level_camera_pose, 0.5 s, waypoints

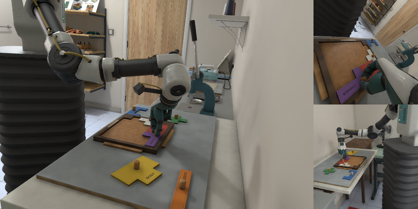R 25 313 703, 1 100 0, -26 0 97, 9, tips 15 34 124, 23 58 125, 6 58 125, -10 43 57, -22 41 52. Base. Camera 1204, 2 30 95, 100 -8 0
R506578426501600500474500597009t500500500i500500500m500500500r500500500l500500500 B500500500

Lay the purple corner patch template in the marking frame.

R506579426501600500474500597020t500494500i500506500m500506500r500500499l500500499
